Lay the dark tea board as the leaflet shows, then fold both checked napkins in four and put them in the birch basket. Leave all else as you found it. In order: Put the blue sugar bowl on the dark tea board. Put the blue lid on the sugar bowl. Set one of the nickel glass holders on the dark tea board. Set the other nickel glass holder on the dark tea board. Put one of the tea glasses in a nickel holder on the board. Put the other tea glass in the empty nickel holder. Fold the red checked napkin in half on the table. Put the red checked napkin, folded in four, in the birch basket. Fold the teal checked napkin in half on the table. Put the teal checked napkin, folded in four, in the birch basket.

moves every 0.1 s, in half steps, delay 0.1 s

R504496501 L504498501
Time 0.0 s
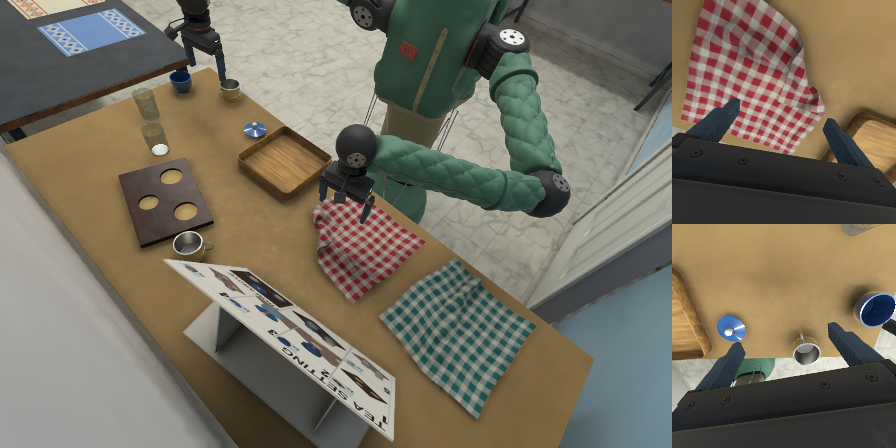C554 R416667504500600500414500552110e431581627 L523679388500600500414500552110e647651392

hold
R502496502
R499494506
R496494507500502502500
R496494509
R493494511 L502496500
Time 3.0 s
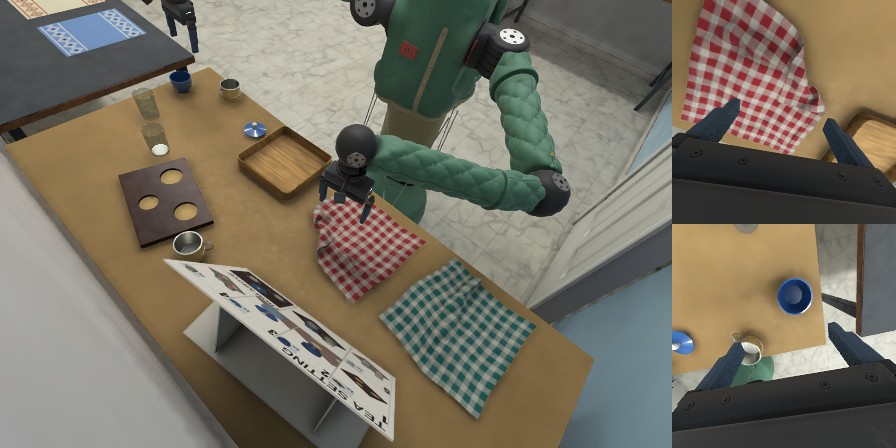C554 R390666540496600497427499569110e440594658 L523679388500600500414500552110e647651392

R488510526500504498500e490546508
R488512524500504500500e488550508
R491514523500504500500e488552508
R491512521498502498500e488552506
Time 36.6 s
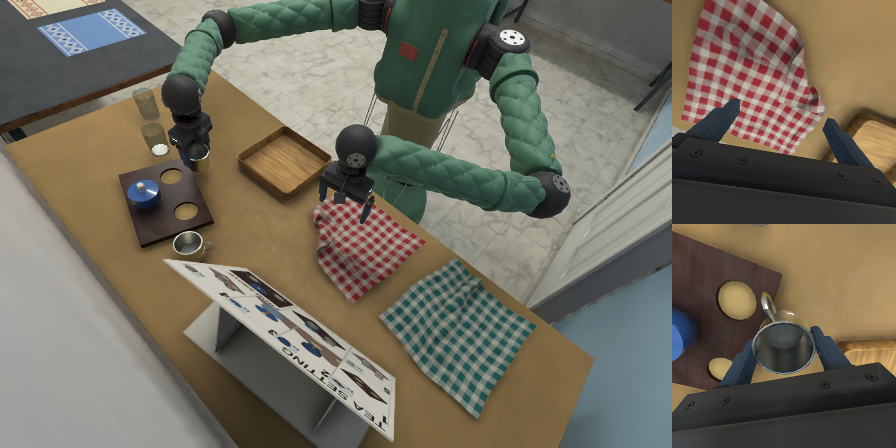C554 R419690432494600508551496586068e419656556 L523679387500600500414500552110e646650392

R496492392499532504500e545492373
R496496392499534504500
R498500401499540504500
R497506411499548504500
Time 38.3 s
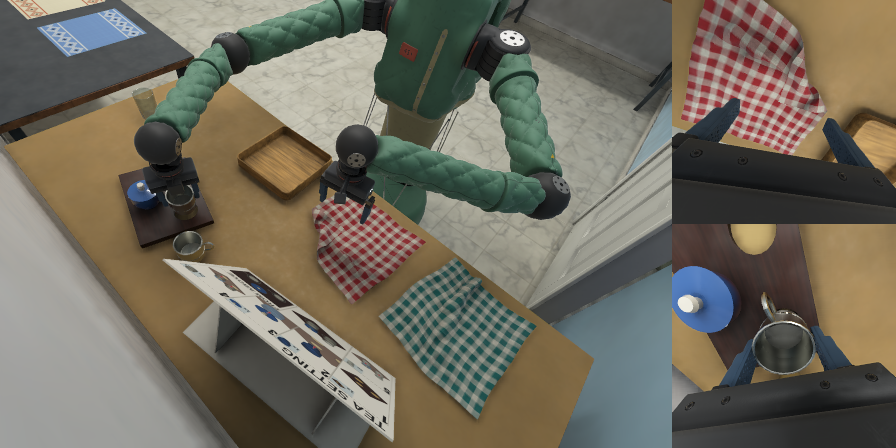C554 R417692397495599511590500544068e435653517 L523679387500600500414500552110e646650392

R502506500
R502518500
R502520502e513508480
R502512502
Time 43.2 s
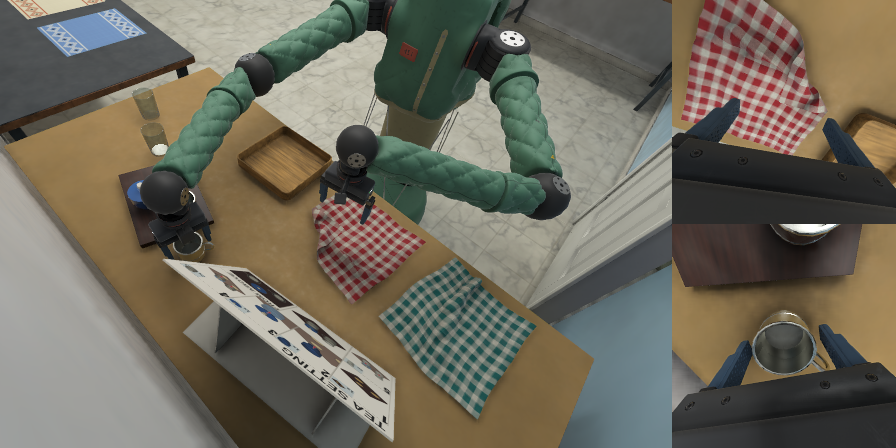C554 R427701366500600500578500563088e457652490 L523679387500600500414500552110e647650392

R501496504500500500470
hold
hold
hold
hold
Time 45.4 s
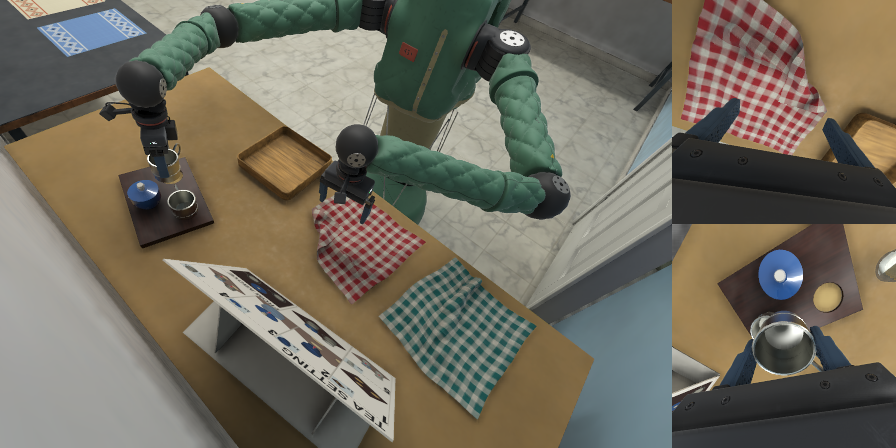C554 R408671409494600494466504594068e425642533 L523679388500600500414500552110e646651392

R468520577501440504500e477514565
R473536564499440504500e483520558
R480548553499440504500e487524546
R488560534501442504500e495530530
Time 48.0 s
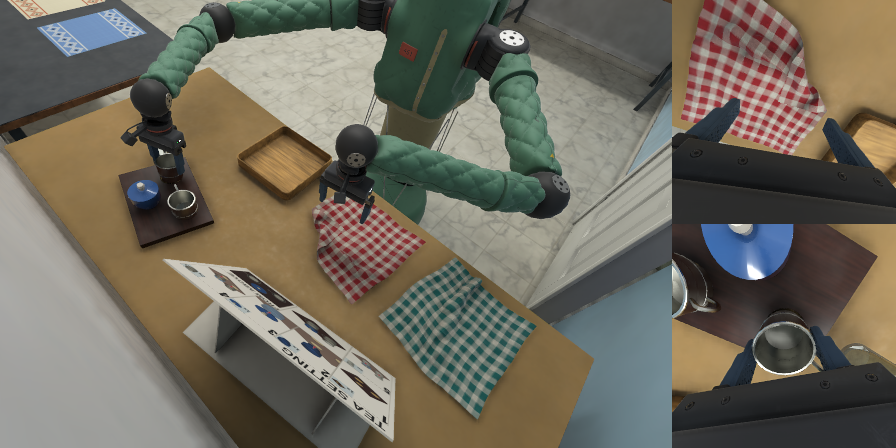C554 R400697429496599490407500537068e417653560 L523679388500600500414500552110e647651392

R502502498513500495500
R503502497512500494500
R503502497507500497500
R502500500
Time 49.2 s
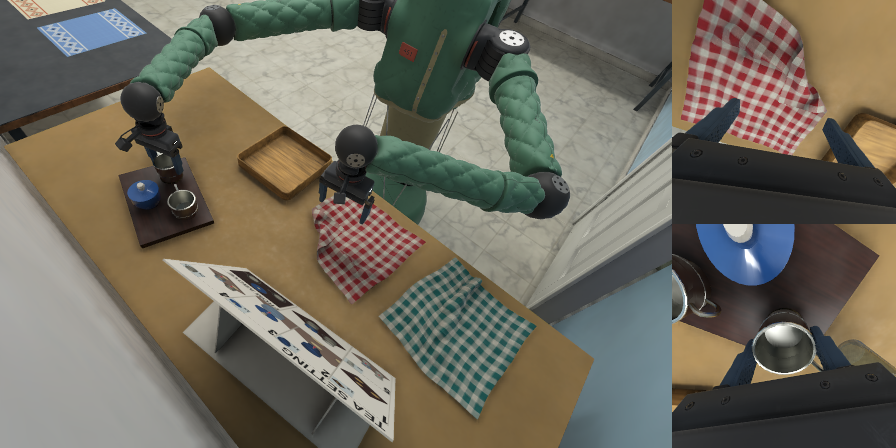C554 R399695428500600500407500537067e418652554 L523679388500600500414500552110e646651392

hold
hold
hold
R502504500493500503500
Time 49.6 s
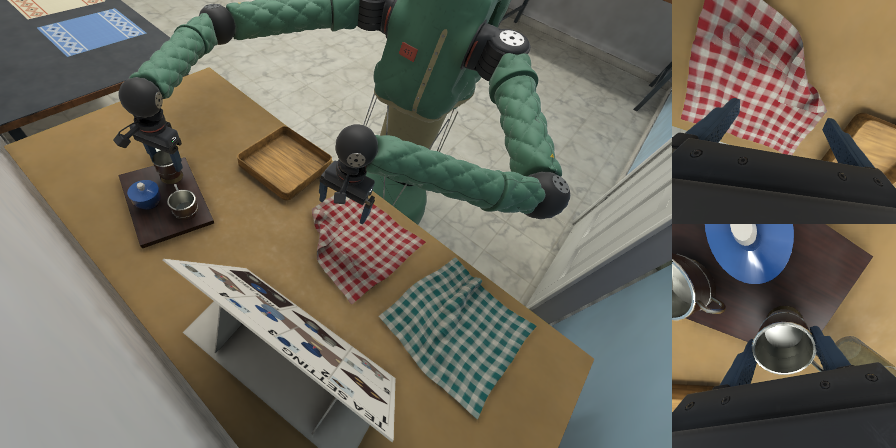C554 R399693428500600500407500537067e418651553 L523679387500600500414500552110e646651392

R502510502487500505500e498508510
R501512504e501510506
R502510502495500503500
R504508501500500500500
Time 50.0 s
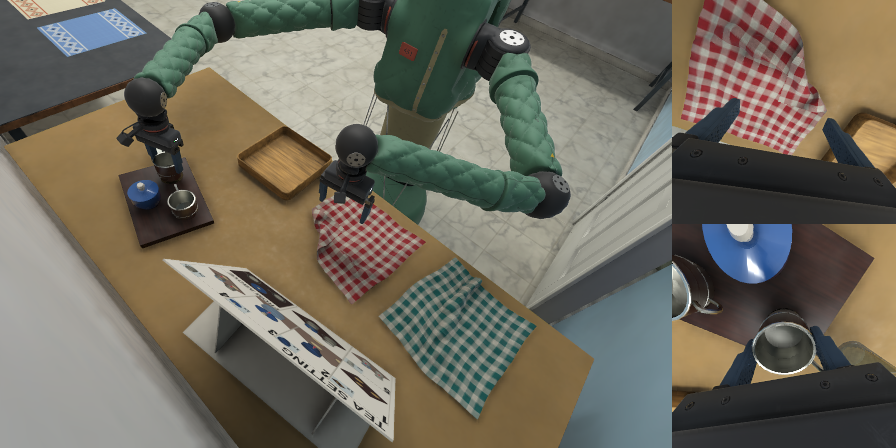C554 R399696428498600494407500537067e418651557 L523679388500600500414500552110e647650392

R503502503
R505498503504500499500
R505498505509500498500
R504498501511500496500
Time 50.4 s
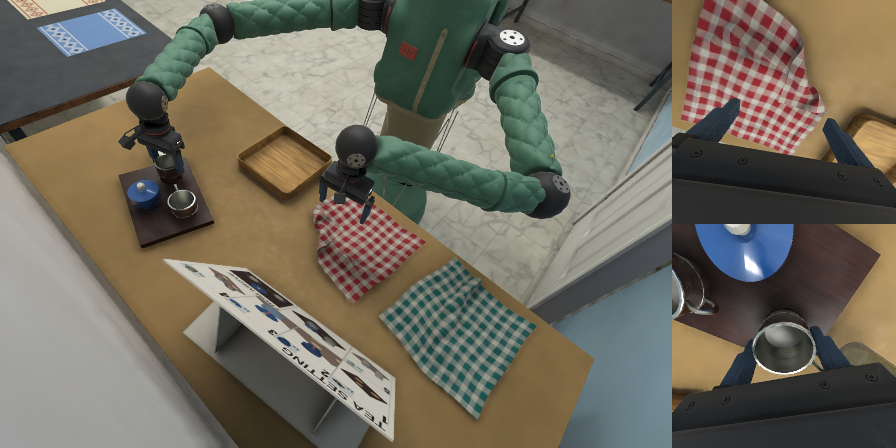C554 R400697429498600496407500537067e418652557 L523679387500600500414500552110e647650392

R500502498511500496500
R500504498511500496500
R502504498507500497500
R502500498504500499500
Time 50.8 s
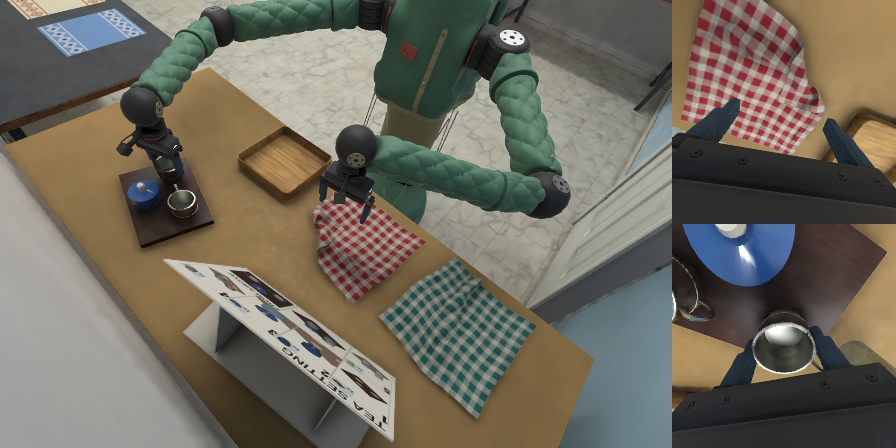C554 R399699428501600504407500537067e419652552 L523679387500600500414500552110e647650392

hold
hold
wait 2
R502498502500500500518
hold
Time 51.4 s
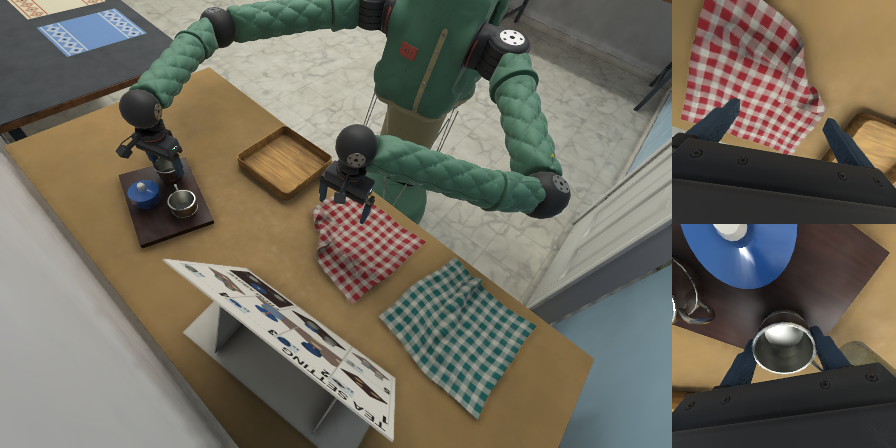C554 R399699428502600505407500537067e419652551 L523679388500600500414500552110e647650392

hold
hold
R504492501
R504478501
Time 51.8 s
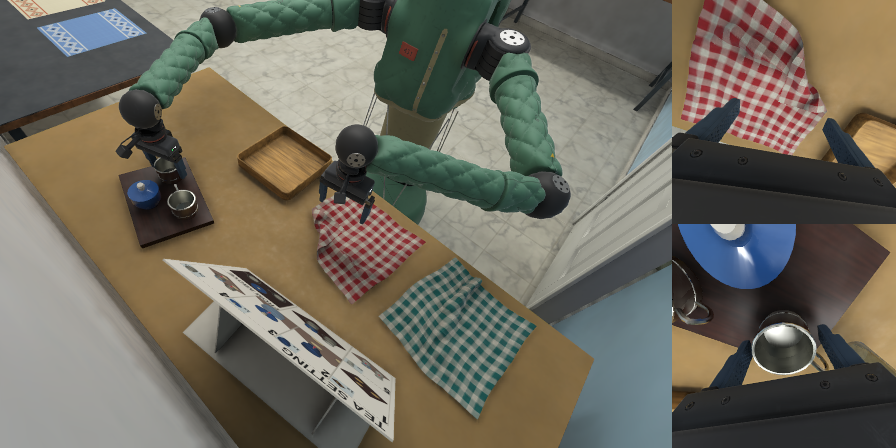C554 R399699428502600505407500537085e419652551 L523679388500600500414500552110e647650392

R505458505
R507430516
R507412532498500502500e493470513
R495424560e487472540
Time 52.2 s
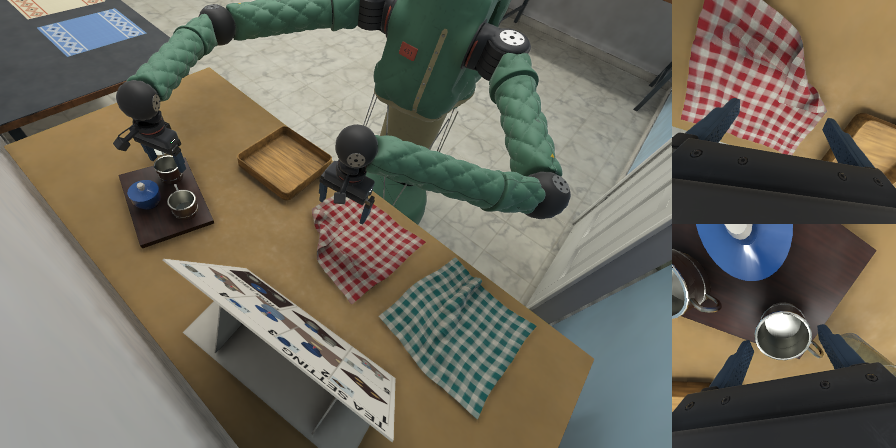C554 R400691430502600505407500537085e419650552 L523679387500600500414500552110e647650392

R481448586498498502500
R464472596
R454488596498500500500
R445496596498500500500
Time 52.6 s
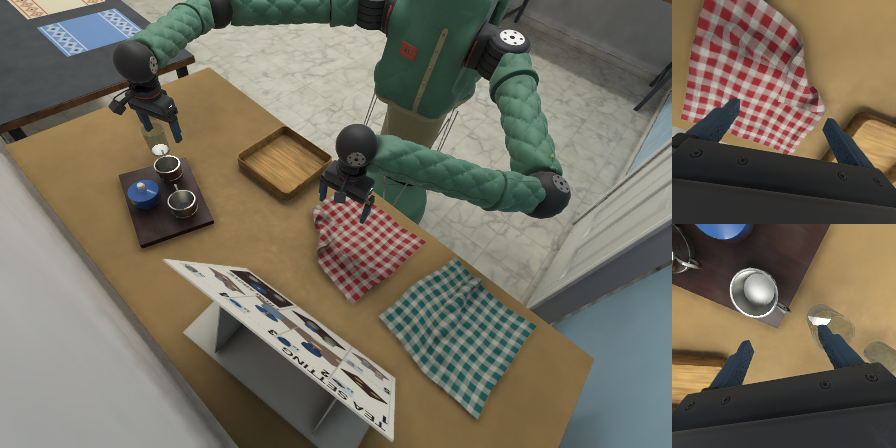C554 R395680446501600503407499536085e415645568 L523679388500600500414500552110e646650392

R444496596
R444498596498500502500e496498571
R444500592e499494567
R442500595
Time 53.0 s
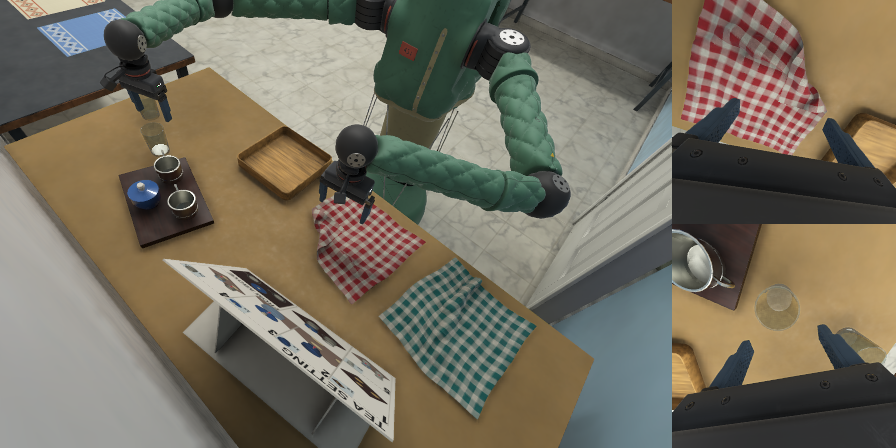C554 R383680466500600501407500536085e413644588 L523679387500600500414500552110e647650392

R442500594
R442502594
R446500584498498502500
R461500565
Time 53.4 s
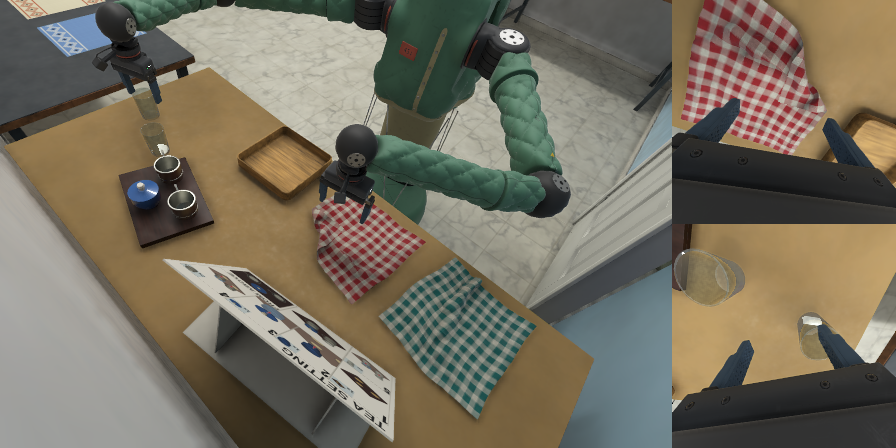C554 R370681487500600501407500536085e414643605 L523679388500600500414500552110e647651392

R476498544500500500500
R490496518
hold
hold
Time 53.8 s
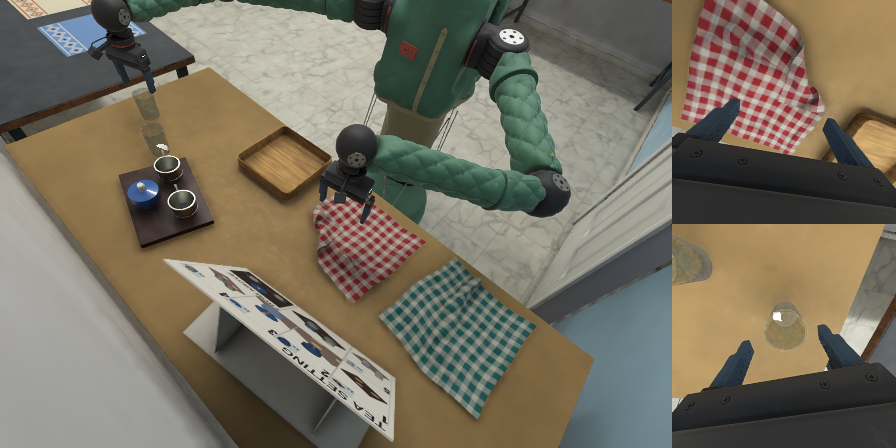C554 R363681497500600500407500536085e415643612 L523679388500600500414500552110e647651392

hold
R503506503500500500495
R503518503
R503534503
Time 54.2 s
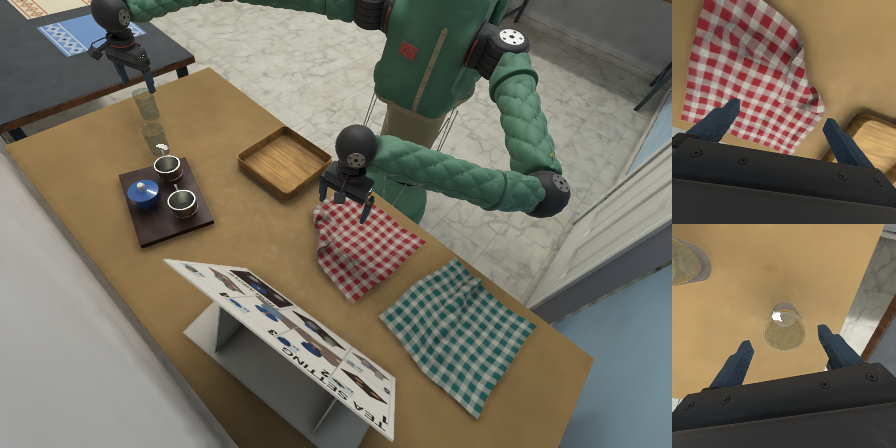C554 R363682497500600500407500536085e415643612 L523679388500600500414500552110e647651392

R502544502e500510492
R502540502
R502524502
R503512503
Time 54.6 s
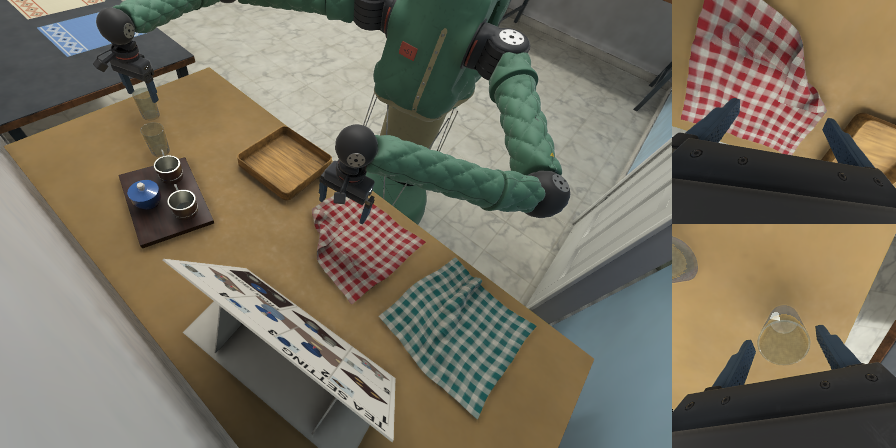C554 R363692497500600500407500536080e415645613 L523679388500600500414500552110e647651392

hold
hold
R502494500500500502474
R502496500
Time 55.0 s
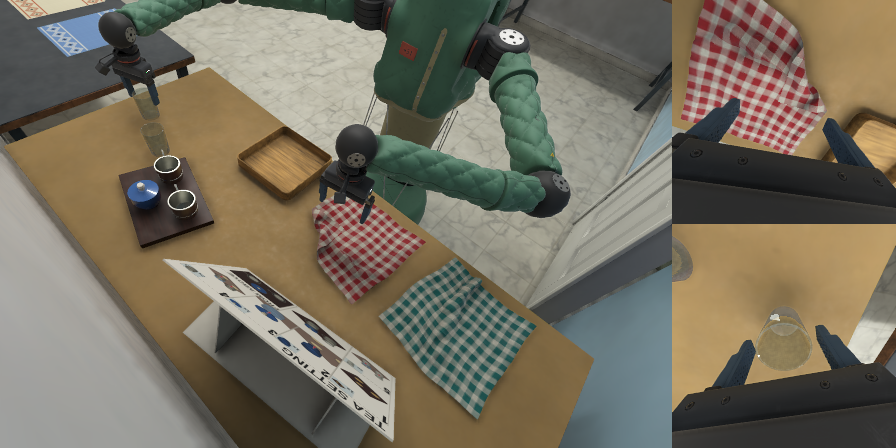C554 R363693498500600500407500536080e415645613 L523679388500600500414500552110e647651392

hold
hold
hold
hold
hold
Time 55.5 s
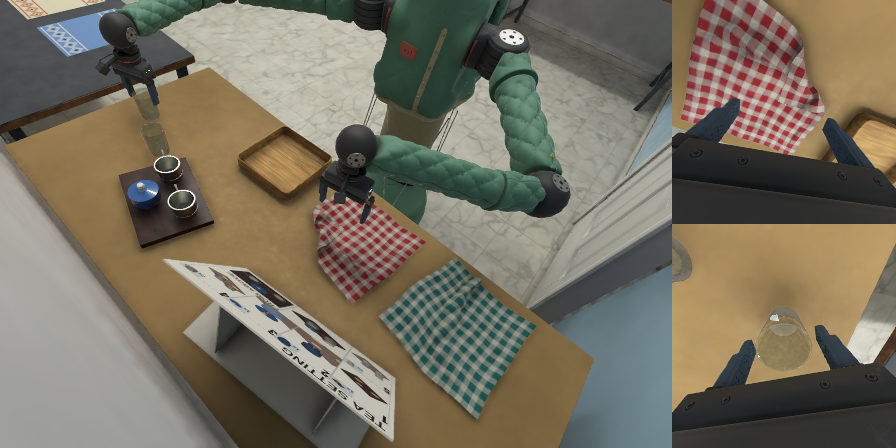C554 R363693498500600500407500536068e415645614 L523679388500600500414500552110e647651392

hold
R504492501
R504480501
R504460499
R509434488
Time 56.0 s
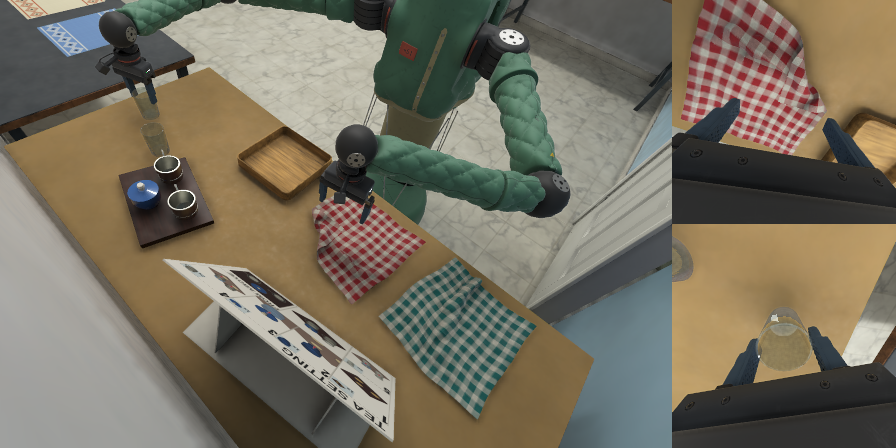C554 R363692498500600500407500536063e415645614 L523679388500600500414500552110e647651392

R516414473
R527412453
R537422435
R544440424e491490414
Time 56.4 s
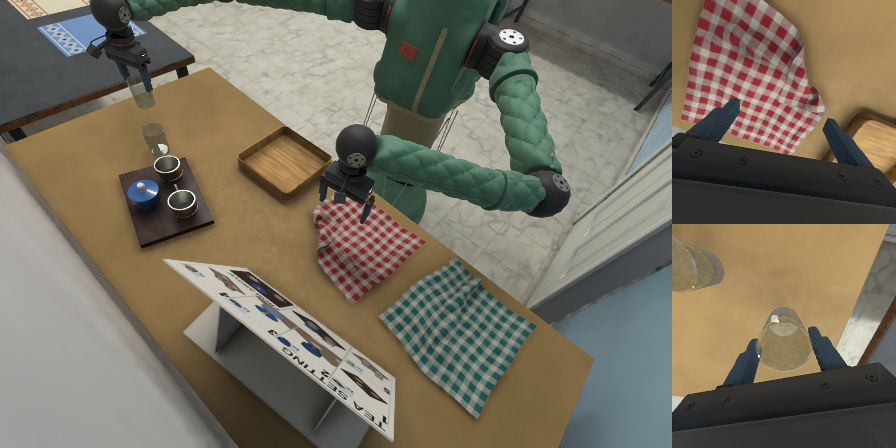C554 R366676492500600500407500536063e414642608 L523679388500600500414500552110e647651392

R548454416e494492410
R549464411e496494407
R551474409
R551478409
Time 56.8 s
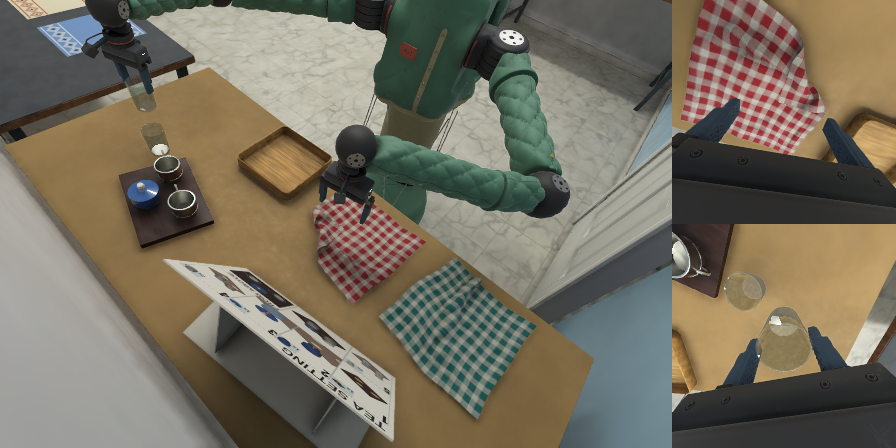C554 R375666474500600500407500536063e413640592 L523679387500600500414500552110e647651392

R551480409
R552482407
R554486406e513496396
R552492407e517496397
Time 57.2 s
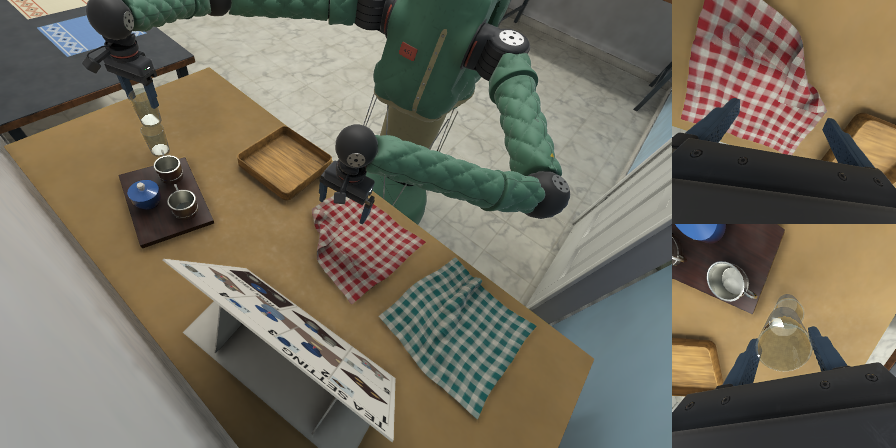C554 R386663453500600500407500536063e414639573 L523679388500600500414500552110e647651392

R551502409e520504400
R547522418e522514413
R540538431e521522425
R526540459e515522450
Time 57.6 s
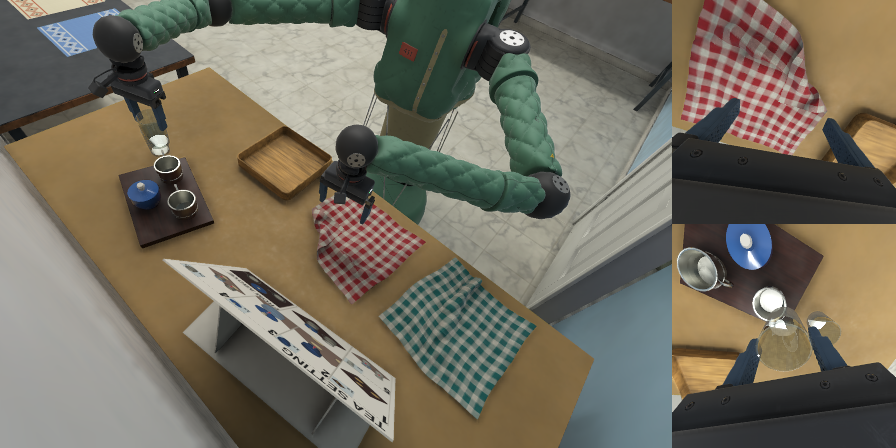C554 R396665434500600500407500536063e417639556 L523679387500600500414500552110e647651392

R512534484
R504514499
R504502501
hold
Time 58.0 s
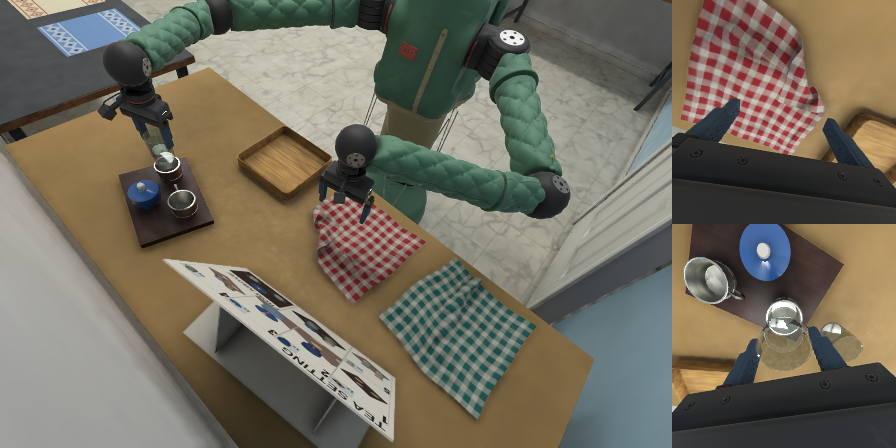C554 R399672428500600500407500536063e418642551 L523679388500600500414500552110e646650392

hold
R502510500
R500524500
R500540502
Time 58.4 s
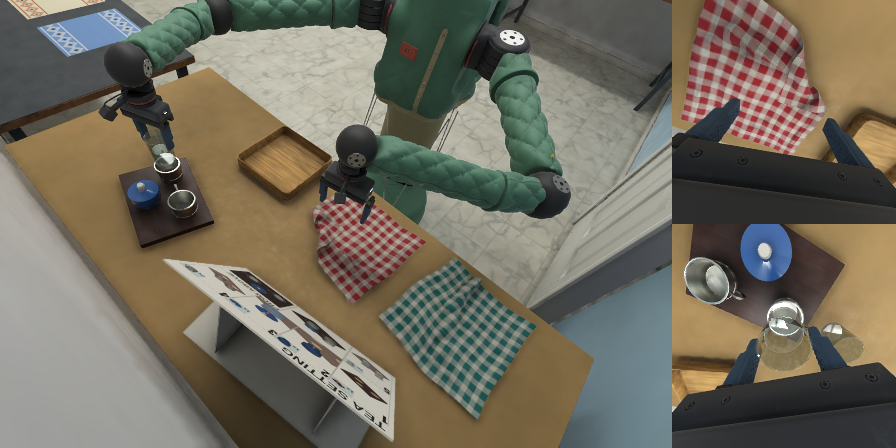C554 R399674427500600500407500536063e418642551 L523679387500600500414500552110e647650392

R502548502
R504544501
R504534499
R504520501
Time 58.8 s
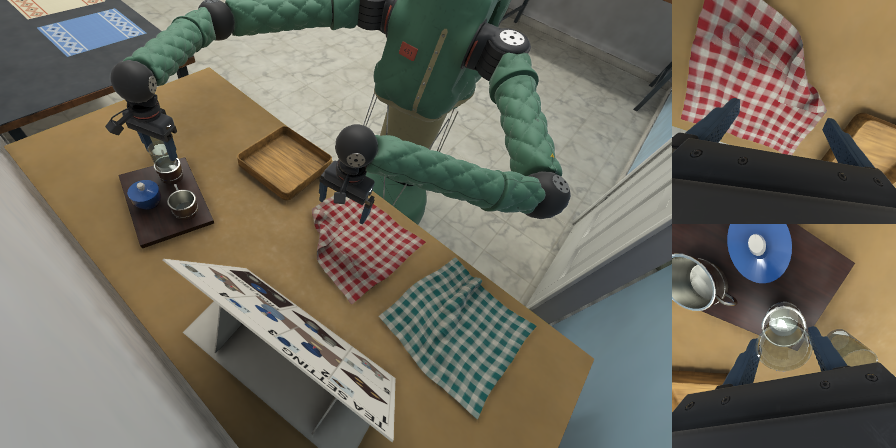C554 R399684428500600500407500536063e418647552 L523679388500600500414500552110e647650392

R504512501
R504506501
hold
hold
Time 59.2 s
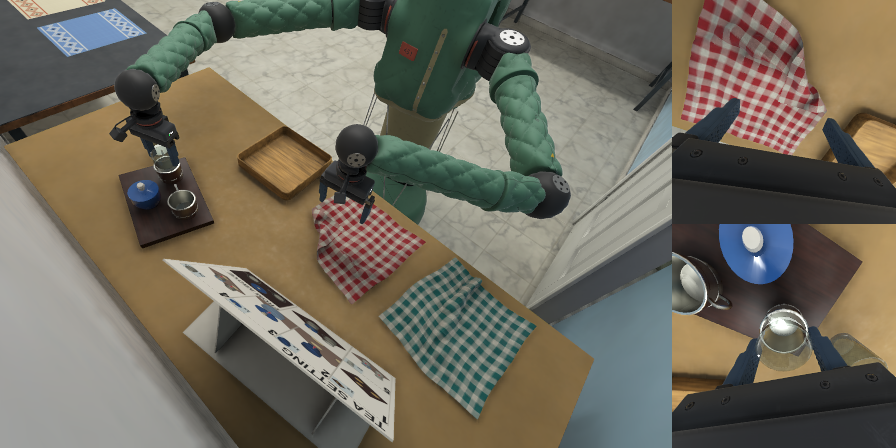C554 R399688428499600500407499536063e419649552 L523679388500600500414500552110e647650392

R502498500500500498518
hold
hold
hold
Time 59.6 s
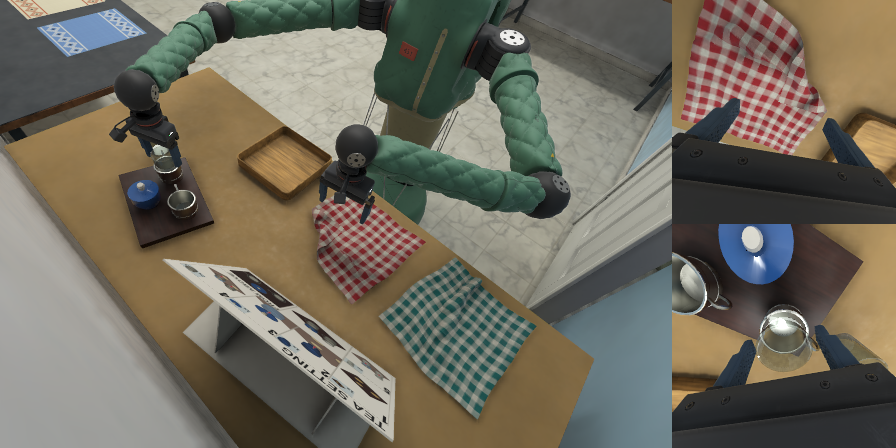C554 R399688428500600500407500536081e419649552 L523679387500600500414500552110e647650392

R504486501e504492480
R504474501e504488480
R504454511
R506436528
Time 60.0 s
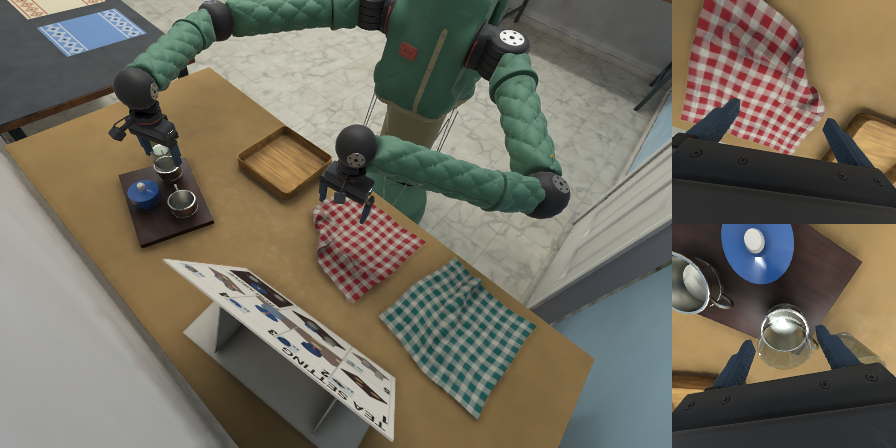C554 R399686428500600500407500536081e418647552 L523679388500600500414500552110e647651392

R508442555
R510474582
R497498594500500500500
R473512590
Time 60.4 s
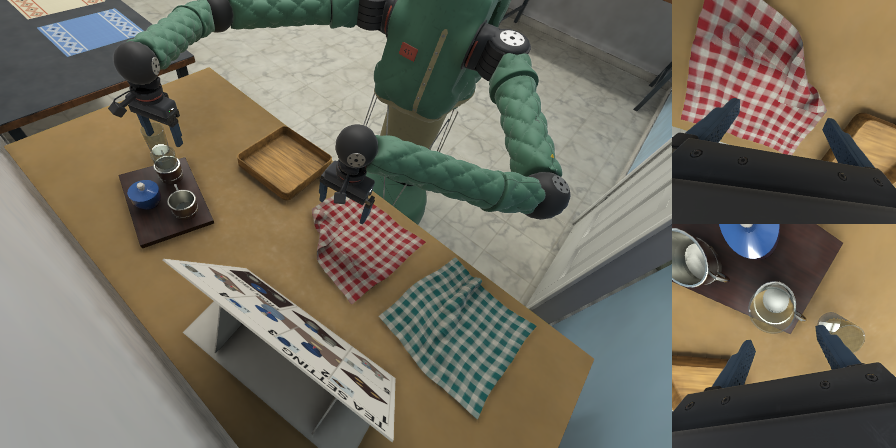C554 R400677439500600500407500536081e416645563 L523679388500600500414500552110e646651392

R451516573e493502550
R431516550
R433508526
R452504512
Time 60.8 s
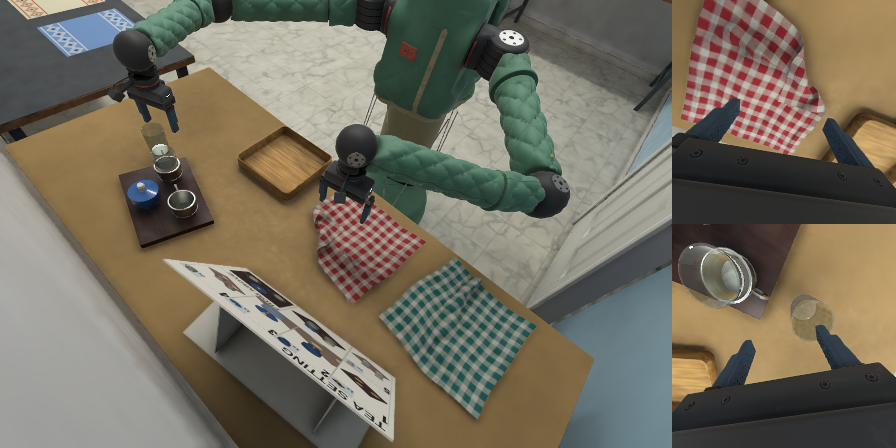C554 R390680454500600500407500536081e414645577 L523679388500600500414500552110e647651392

R474500504
hold
hold
hold
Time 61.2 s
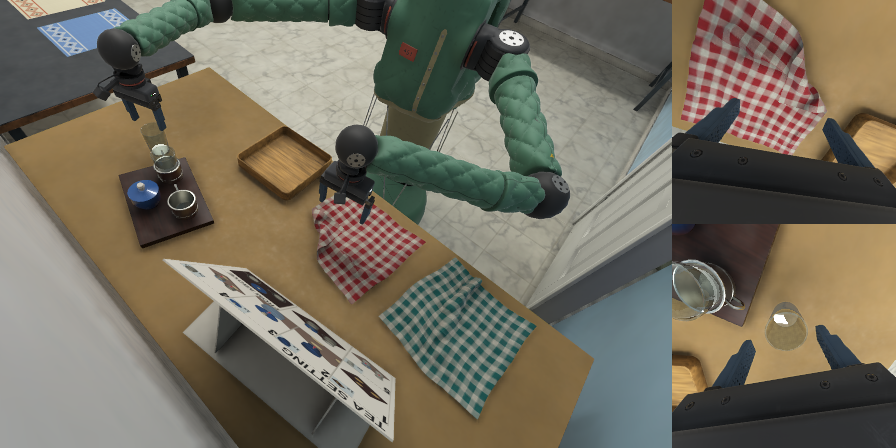C554 R382681456500600500407500536081e414645578 L523679388500600500414500552110e647651392

hold
R502508502
R502520502
R502534502
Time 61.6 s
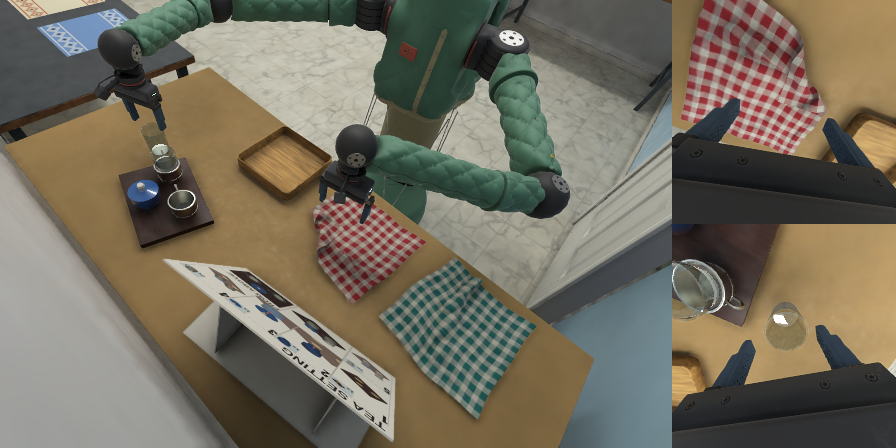C554 R382682456500600500407500536081e414646578 L523679388500600500414500552110e647651392

R501544504
R501540504
R502526502
R502510500
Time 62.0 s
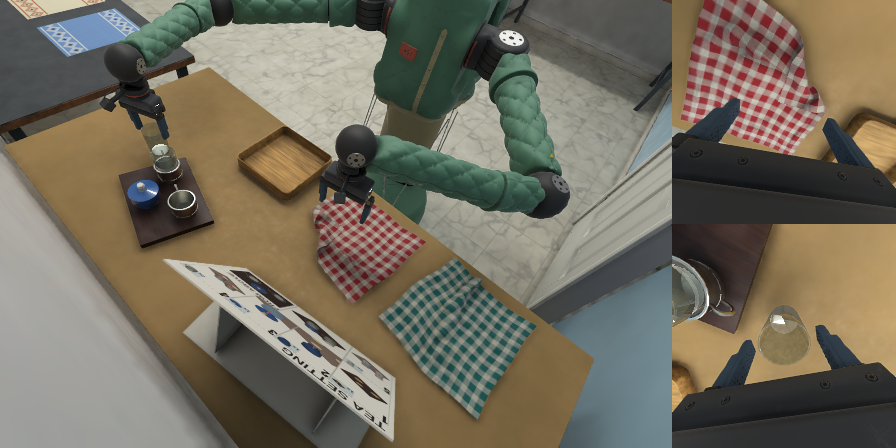C554 R382691457500600500407500536081e414649579 L523679388500600500414500552110e647651392

hold
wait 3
R502496500500500500474
hold
hold
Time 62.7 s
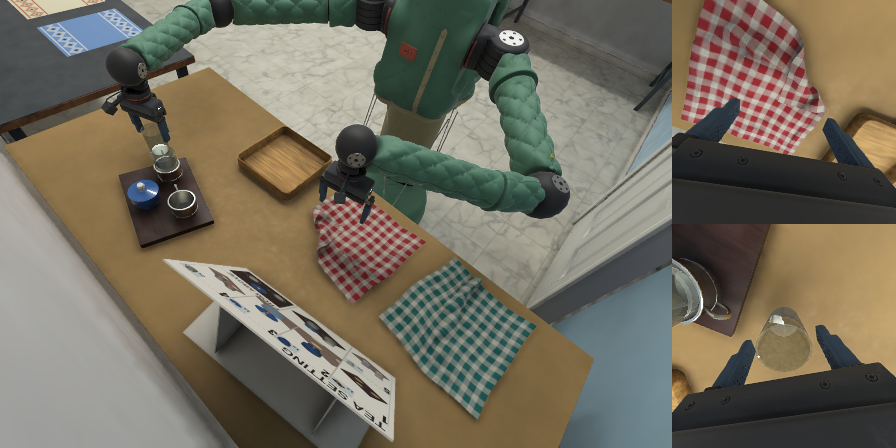C554 R382693456500600500407500536081e414650579 L523679388500600500414500552110e647651392

hold
hold
hold
R504488501
R504474501
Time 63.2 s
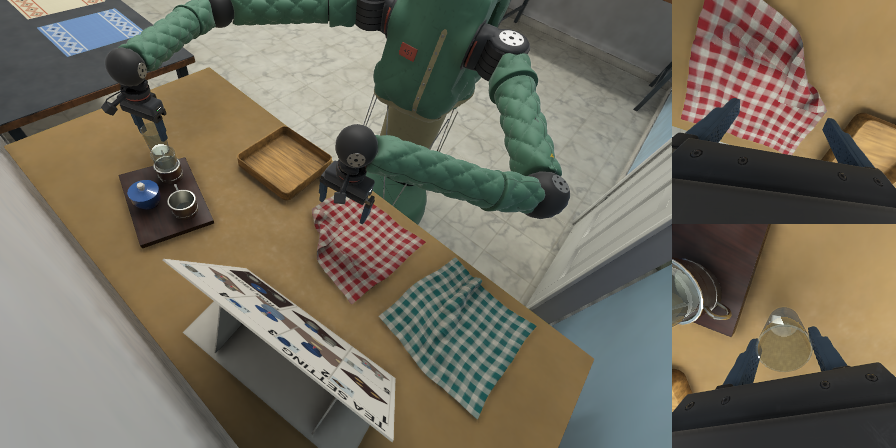C554 R382693456500600500407500536063e414650579 L523679388500600500414500552110e647651392

R504448499e501484478
R508420494e501474469
R514404483e502470455
R521404470e505472444
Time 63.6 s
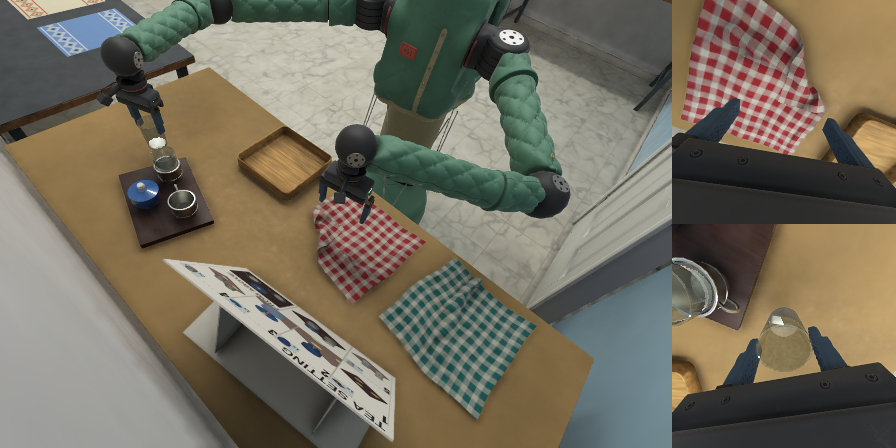C554 R382683456500600500407500536063e414646578 L523679388500600500414500552110e647650392

R526408457
R533414446
R541428435
R547442429
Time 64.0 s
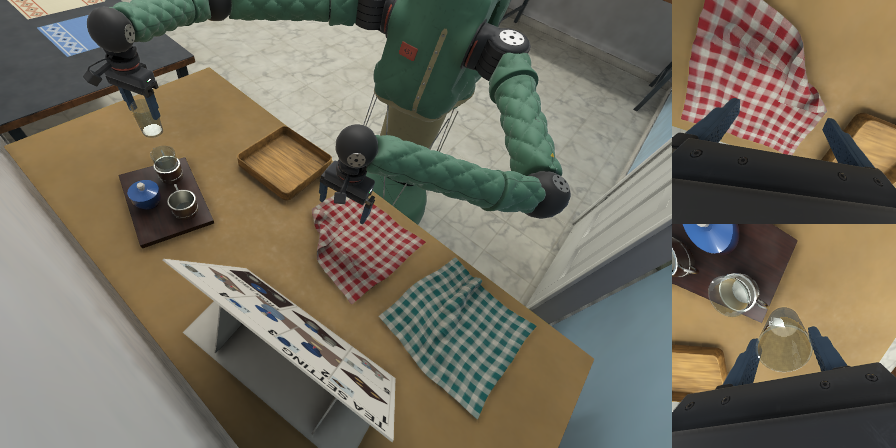C554 R388664447500600500407500536063e415639567 L523679387500600500414500552110e647651392

R550454423e522482404
R553464418e528480404
R554472416
R554478416
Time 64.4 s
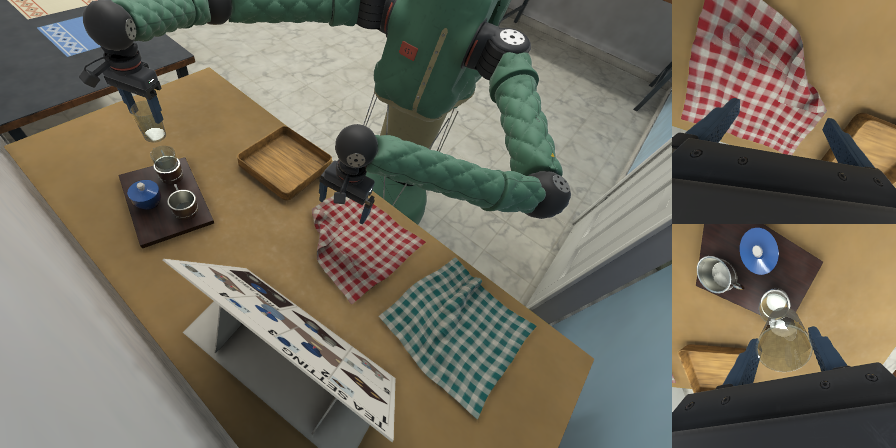C554 R397655430500600500407500536063e419634550 L523679387500600500414500552110e647650392

R554482414
R555496412
R553516418e544500405
R550538425
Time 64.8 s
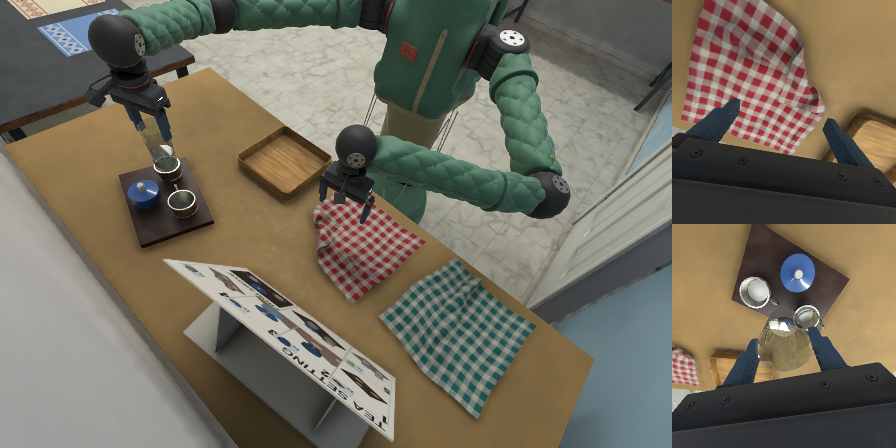C554 R408652411500600500407500536063e426632532 L523679387500600500414500552110e646650392

R537556443
R525576461
R515570481
R508552494
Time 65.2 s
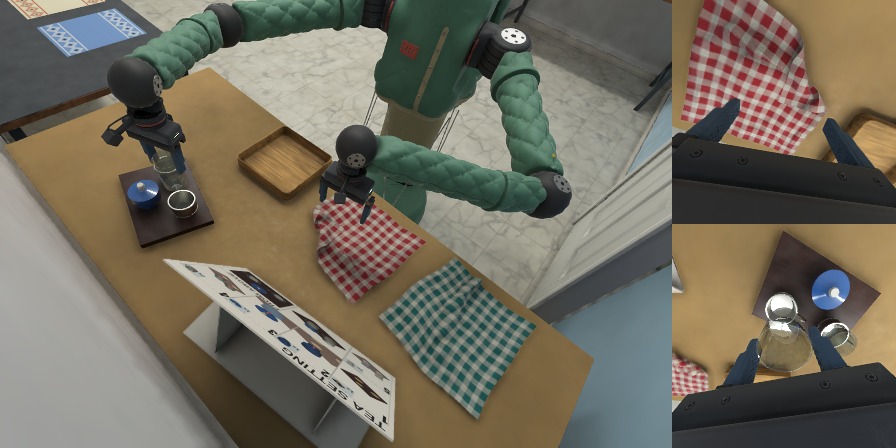C554 R416665398500600500407500536063e431636521 L523679387500600500414500552110e647650392

R504524499
R504506501
hold
hold
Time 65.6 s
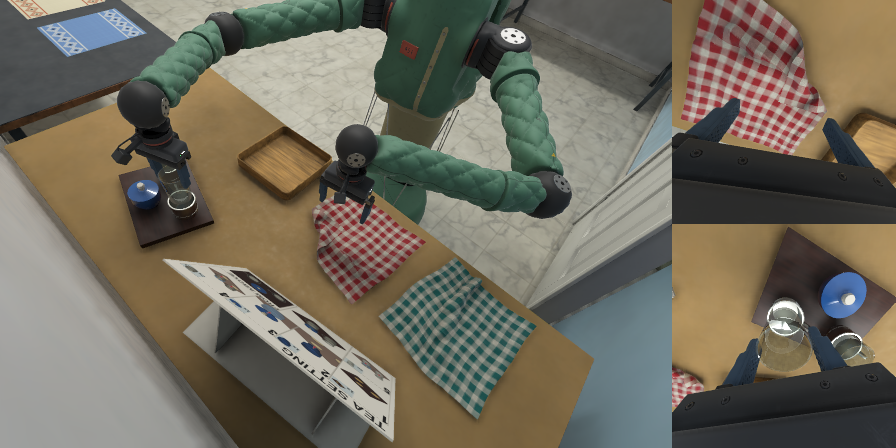C554 R417673396500600500407500536063e431641521 L523679388500600500414500552110e647650392

hold
hold
hold
R501496504
hold
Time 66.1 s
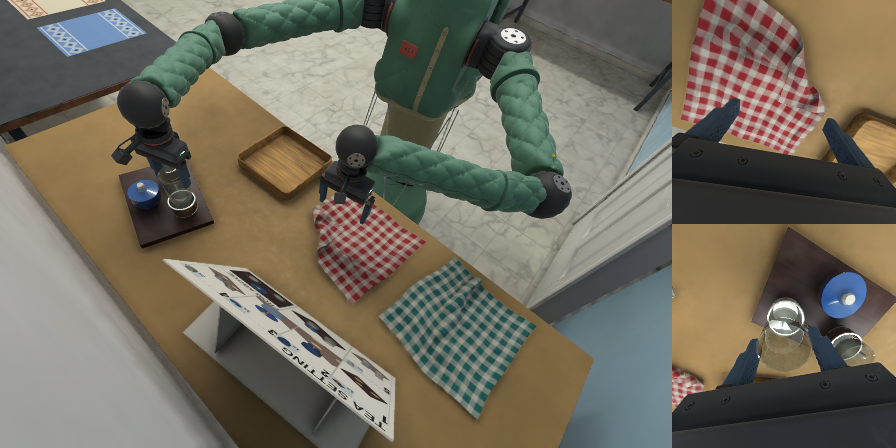C554 R417673396500600500407500536063e431641521 L523679387500600500414500552110e647650392

hold
hold
R502508500
R500524500
